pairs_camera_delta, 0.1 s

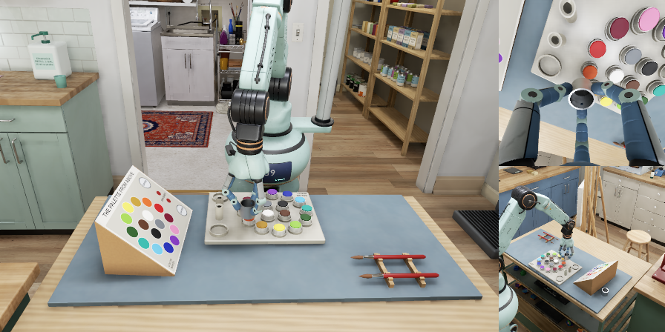R -3 96 889, -2 89 45, 100 0 6, 34, tips 0 -25 146, 21 12 146, -22 12 146. Base. Camera 591, 3 -89 -45

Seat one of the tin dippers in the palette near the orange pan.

position x=-47 y=+8 z=-6 rotation rx=-0.1 ry=-0.2 rz=+0.3 grip=-15 thumb thumb_x=+0 thumb_y=+9 thumb_z=-4 index index_x=-12 index_y=-7 index_z=-5 middle middle_x=+13 middle_y=-7 middle_z=-6 | base forward=+0 left=+0 turn_left=+0.0
